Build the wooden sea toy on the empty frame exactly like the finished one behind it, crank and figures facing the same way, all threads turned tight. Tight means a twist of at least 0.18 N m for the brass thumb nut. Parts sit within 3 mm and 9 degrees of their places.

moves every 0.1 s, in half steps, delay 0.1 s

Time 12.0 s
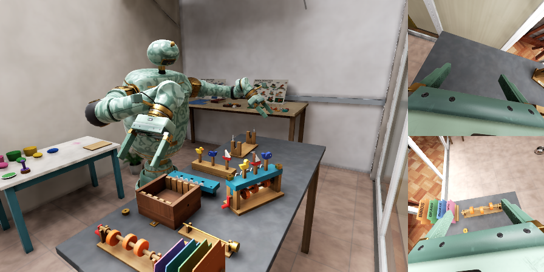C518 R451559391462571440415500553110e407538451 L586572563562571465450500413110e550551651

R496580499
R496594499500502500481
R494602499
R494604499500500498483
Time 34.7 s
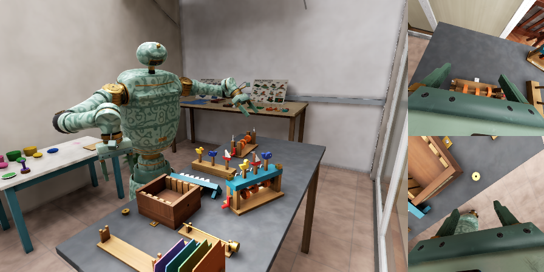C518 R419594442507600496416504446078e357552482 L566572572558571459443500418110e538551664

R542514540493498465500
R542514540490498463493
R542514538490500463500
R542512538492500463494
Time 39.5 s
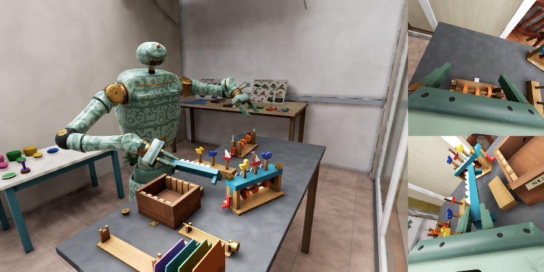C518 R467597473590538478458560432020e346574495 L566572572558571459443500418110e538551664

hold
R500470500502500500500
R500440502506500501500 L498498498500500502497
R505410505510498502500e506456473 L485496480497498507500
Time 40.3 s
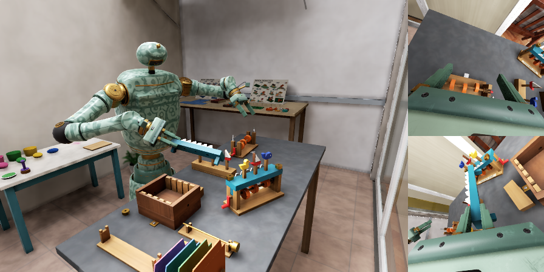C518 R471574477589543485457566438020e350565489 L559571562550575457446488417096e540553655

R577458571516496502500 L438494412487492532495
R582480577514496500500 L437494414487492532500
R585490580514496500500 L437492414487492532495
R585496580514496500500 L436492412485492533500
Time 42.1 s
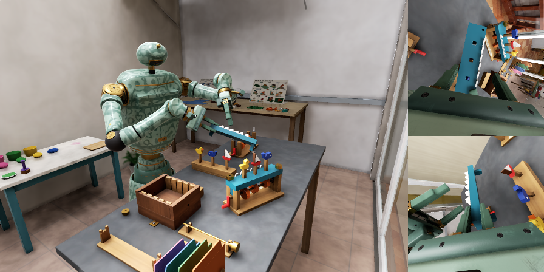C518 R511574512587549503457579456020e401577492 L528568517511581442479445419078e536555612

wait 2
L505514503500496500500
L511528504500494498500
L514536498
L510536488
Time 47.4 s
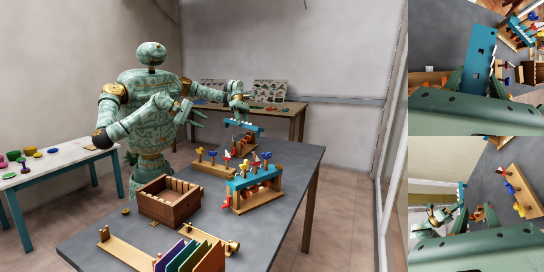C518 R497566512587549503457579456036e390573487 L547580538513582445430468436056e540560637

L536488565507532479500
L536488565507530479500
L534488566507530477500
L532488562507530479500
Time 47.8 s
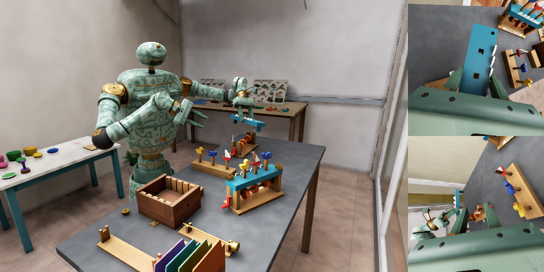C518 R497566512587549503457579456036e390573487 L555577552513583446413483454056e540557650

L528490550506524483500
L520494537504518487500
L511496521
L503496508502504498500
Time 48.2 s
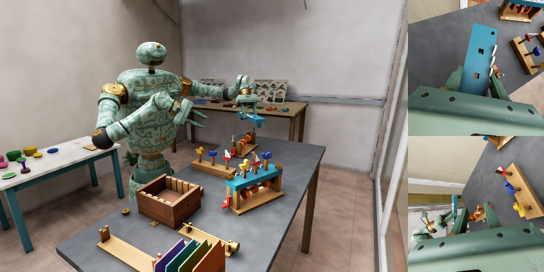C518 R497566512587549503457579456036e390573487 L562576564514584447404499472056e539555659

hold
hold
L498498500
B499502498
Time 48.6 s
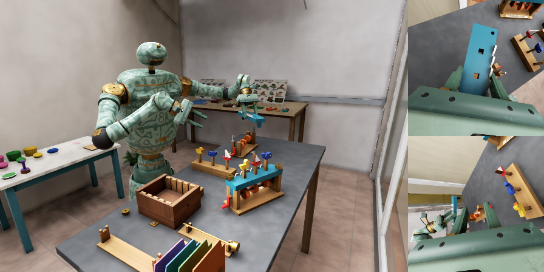C518 R497566512587549503457579456036e390573487 L562575565514584448403500474056e539554659

B497506494
B495511489
B494516485
B492520480
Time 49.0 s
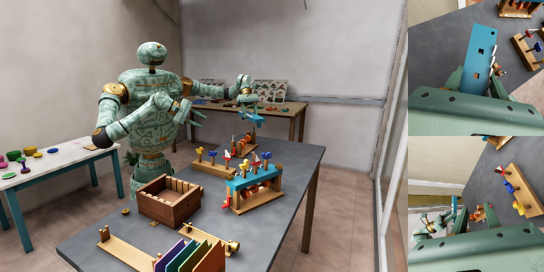C518 R496566513587549501456579457036e389573489 L562575565513584447403500476056e540555659

B490524476
B488528472
B487532468
B486536465
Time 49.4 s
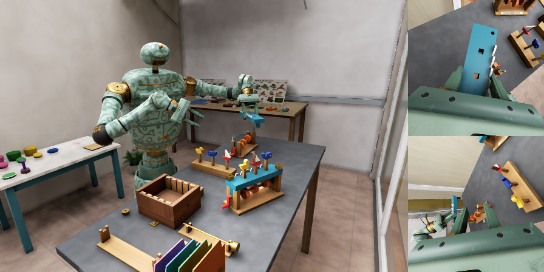C518 R493566517587549495453579461036e385573500 L562575564509584447401500483056e547554660

B484540461
B483543458
B482545456
B481548453
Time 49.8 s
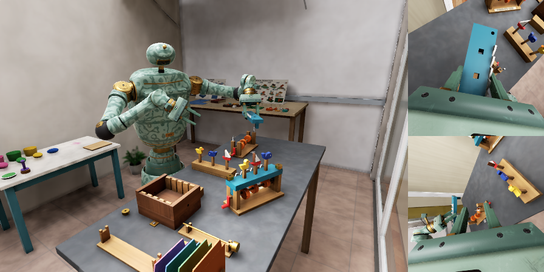C518 R488565524586549485449579466036e379573519 L563575563503584446400500494056e558555659

B481550451
B480552449
B480553448
B479555447
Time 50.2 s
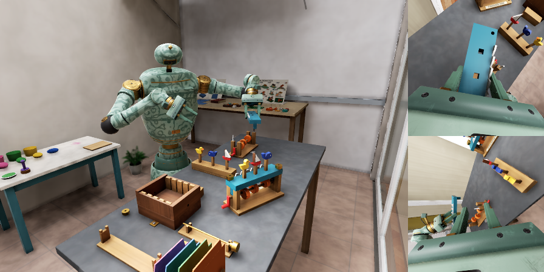C518 R484566533583549473445579474036e375573543 L564575561495584446400500509056e573554657

B479555447
B479555446
B479555446
B479555446
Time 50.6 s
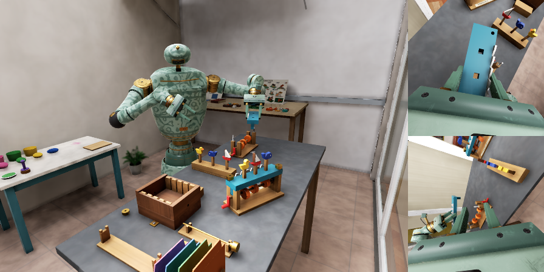C518 R481565544578549460441579483036e375573570 L564575559487584448403500524056e588554653

B479553448
B480551450
B481550452
B482547454
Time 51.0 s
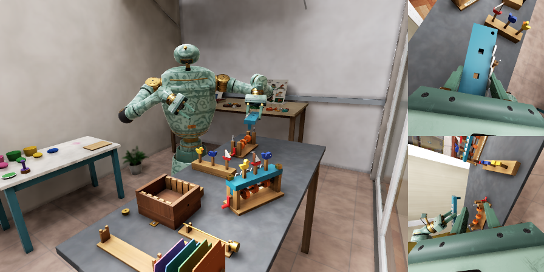C518 R480565555571549449439579492036e379573597 L564575557479584450408500538056e601554646

B483545456
B483542458
B484539462
B486535465
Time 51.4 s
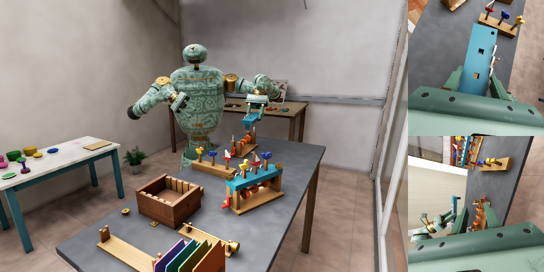C518 R480566564564549440439579499036e386573619 L564575555473584453413500550056e612554639

B487532469
B489528473
B490523477
B492519481
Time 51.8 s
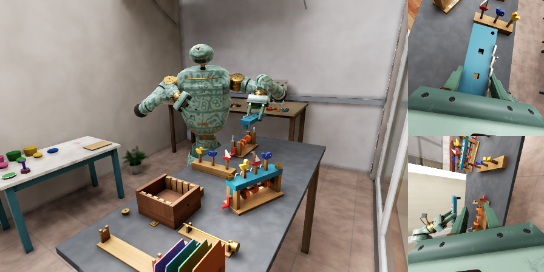C518 R481565570558549435439579505036e392573634 L564575554469584456418500557056e620555633

B494515486
B496510491
B498505495
hold
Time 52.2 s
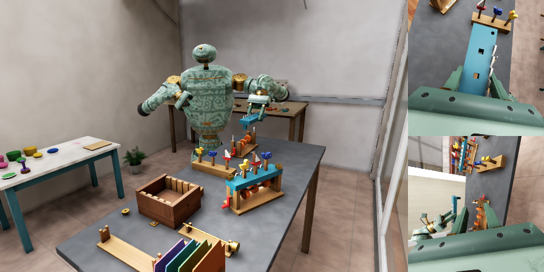C518 R482566572556549433439579507036e396573641 L564575554467584457420500560056e623554630

hold
hold
hold
hold
hold
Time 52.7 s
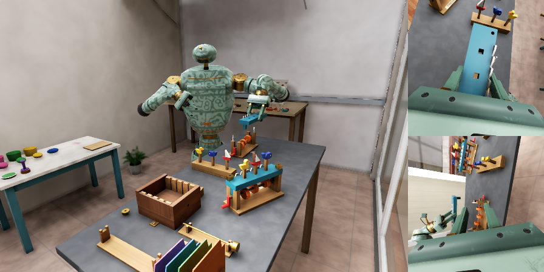C518 R481566572556549433439579507036e396573641 L563575554467584457420500560056e623554630

L497478507
L490462518500498500500
L472464541500496500500
L459488561500496500500
L460526559498496500500
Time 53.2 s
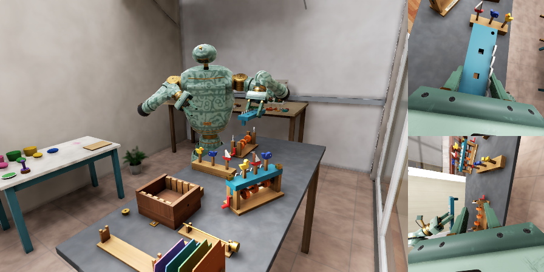C518 R481566572556549433439579507036e396573641 L561570558468584456419500559056e624552629

L470560543500496500500
L485582522500496500500
L495584507500496500500
L500570502
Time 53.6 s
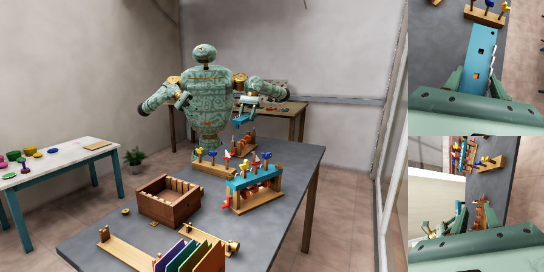C518 R481566572556549433439579507036e396573641 L554580566469584455417500556056e625556633

L500548502
L500522502
L500506502
hold
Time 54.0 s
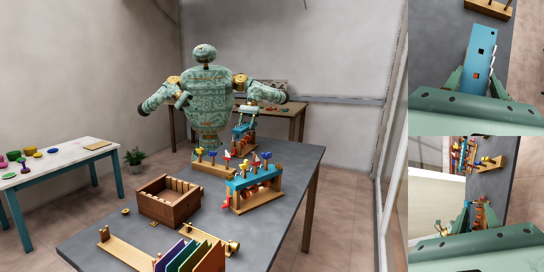C518 R481566572556549433439579507036e396573641 L554592567470584454417500556056e626560635

hold
L500500502
L498504502
L496508503
L496510503498502500500
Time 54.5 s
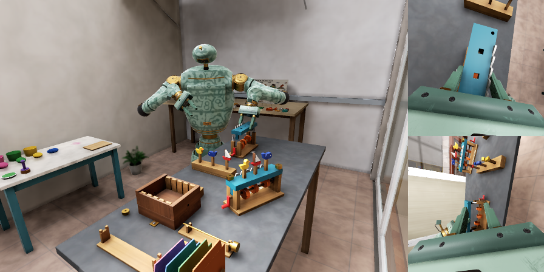C518 R481566572556549433439579507036e396573641 L554592567470584454417501556056e626560636

L498510502
L500510502
L500512502500500500500
L500498502
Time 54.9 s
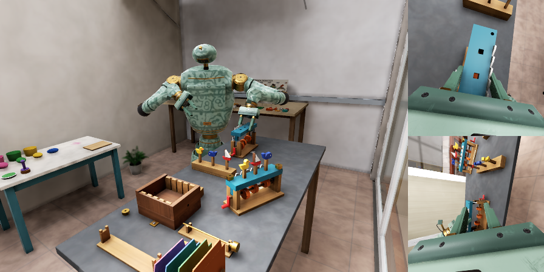C518 R481565573556549433439579507036e396573641 L554594567470583454418501557056e626561636

hold
hold
hold
hold
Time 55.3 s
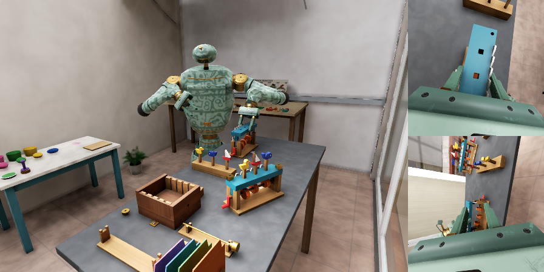C518 R481566572556549433439579507036e396573641 L554594567469583454418501557056e626561636

hold
L500490500
L500482502
hold
hold
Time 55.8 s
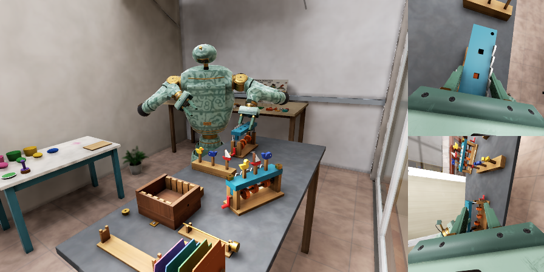C518 R481566572556549433439579507036e396573641 L554592567470584454417501556056e626560636

L500498500
hold
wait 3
L498500502496500503500
L498502502
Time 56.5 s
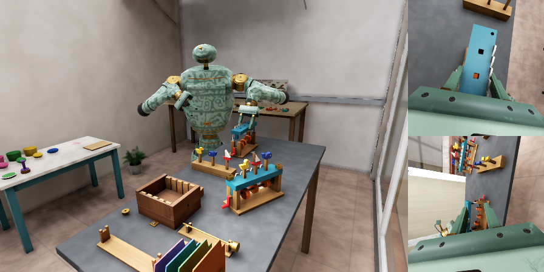C518 R481566572556549433439579507036e396573641 L554592567470583454417501556056e626560635

L500506502
L500510500
L500512500
L500510502
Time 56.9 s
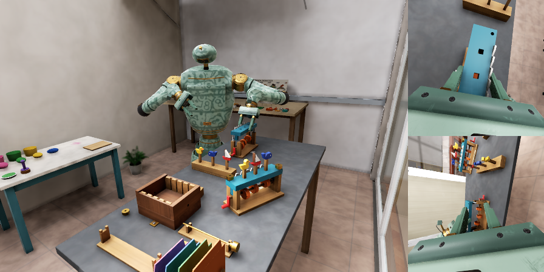C518 R481566572556549433439579507036e396573641 L554594567469583453418501557056e626561637

L500512502
L500498502
hold
L500498500
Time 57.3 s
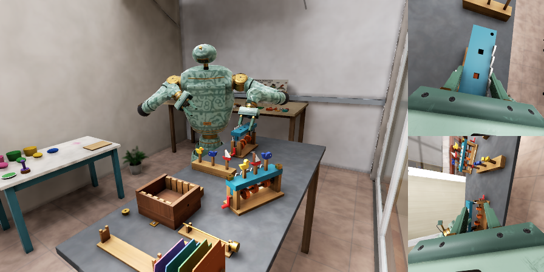C518 R481566572556549433439579507036e396573641 L554594567469582453418501557056e626561637

hold
hold
hold
L500490502
L500482502
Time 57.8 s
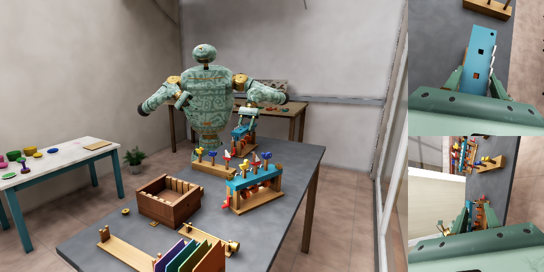C518 R481566572556549433439579507036e396573641 L554594567469583453418501557056e626561637

L500484502
hold
hold
L500498500498500500500
L500500500
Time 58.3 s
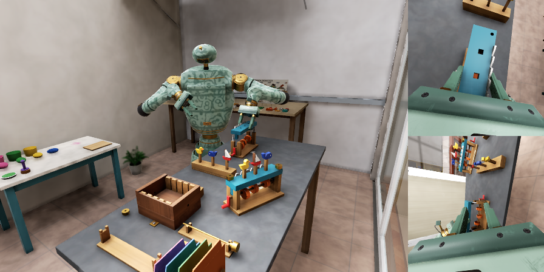C518 R481566572556549433439579507036e396573641 L554592567469583453417501556056e626560636

L500504500496500503500
L500506500
L500508502
L500510502
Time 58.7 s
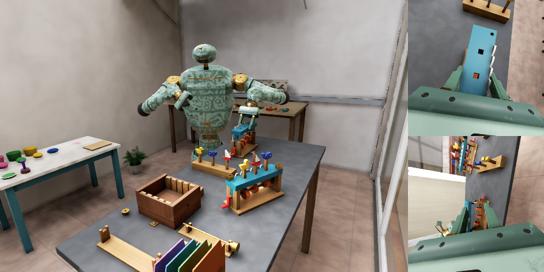C518 R481566572556549433439579507036e396573641 L554593567468581452418501557056e627561637

L500512502
L500512500
L500498502
hold
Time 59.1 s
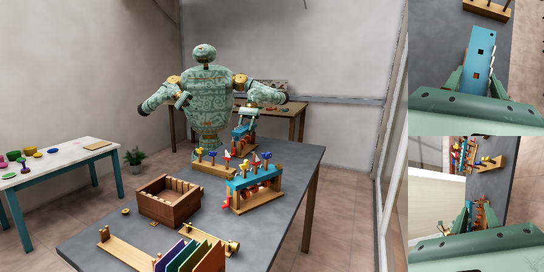C518 R481565573556549433439579507036e396573641 L554594567468581451418501557056e627561638

hold
hold
hold
L500498500
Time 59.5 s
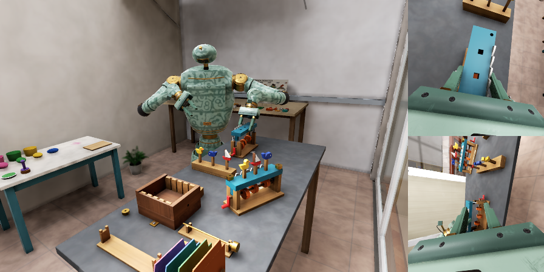C518 R481566572556549433439579507036e396573641 L554594567468581451418501557056e627561638

L500496500
L500488502
L500482502
hold
hold
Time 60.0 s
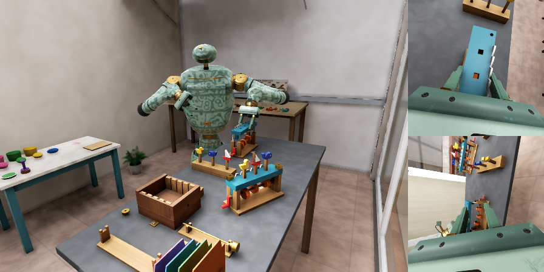C518 R481566572556549433439579507036e396573641 L554592567468581451418501557056e627560637

hold
hold
L498500502496500501500
L498502500
L500506500
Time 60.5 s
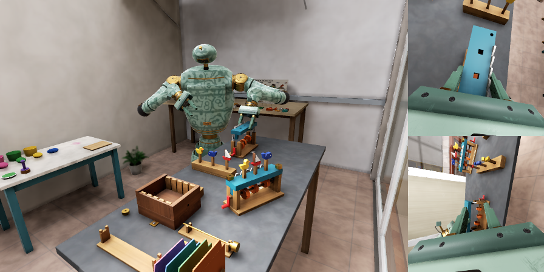C518 R481566572556549433439579507036e396573641 L553592567468580450418502557056e627560637

L500508500
L500510502498500502500
L500510502
L500512502
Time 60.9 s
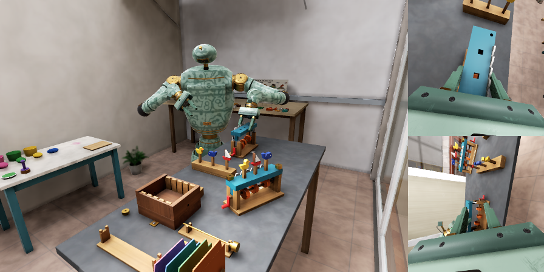C518 R481566572556549433439579507036e396573641 L553594567467580450418501557056e627561638

L500498502500500500500
hold
hold
hold
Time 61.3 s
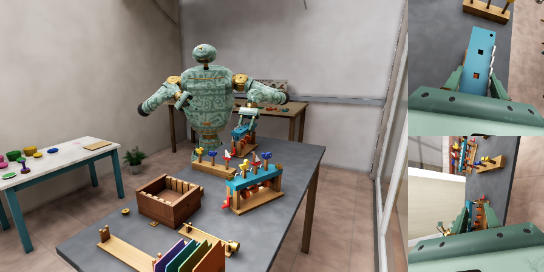C518 R481566572556549433439579507036e396573641 L554594567467580450418501557056e627561638

hold
hold
L500490500
L500484502
L500484502
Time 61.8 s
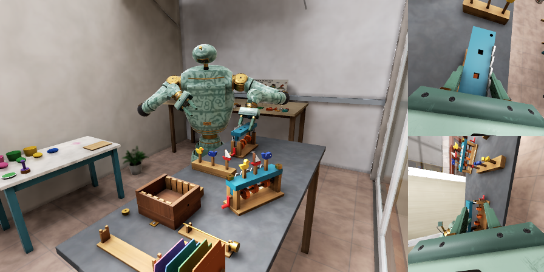C518 R481566572556549433439579507036e396573641 L554593567467580450418501557056e627561638

hold
hold
hold
L498500500
L495504497
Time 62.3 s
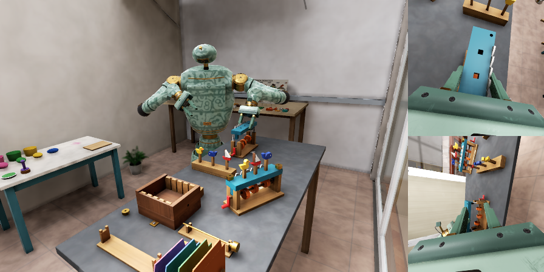C518 R481566572556549433439579507036e396573641 L554591567467580450418502557056e627560638

L495506495498500498500
L497508496
L498508500
L498510500
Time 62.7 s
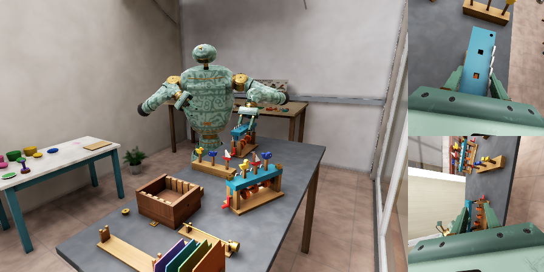C518 R481566572556549433439579507036e396573641 L553593566468580449418503557056e626561637

L500510500
L500510502
L500510502
L500510502
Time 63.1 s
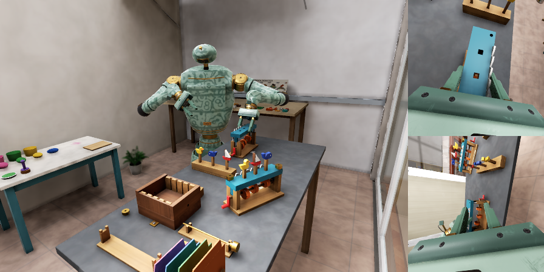C518 R481566572556549433439579507036e396573641 L553595566468580449418503557056e626562638

L500510500
L500510500
L500510502
L502510502
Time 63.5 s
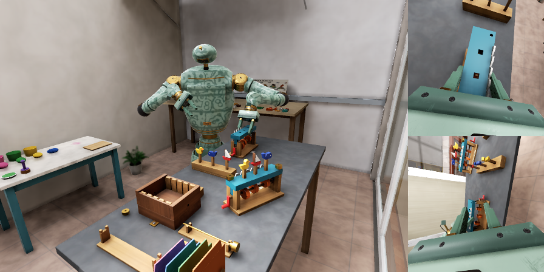C518 R481566572556549433439579507036e396573641 L553598566468580449418503557056e626563638

L502510502
L500510500
L500510500
L500510500
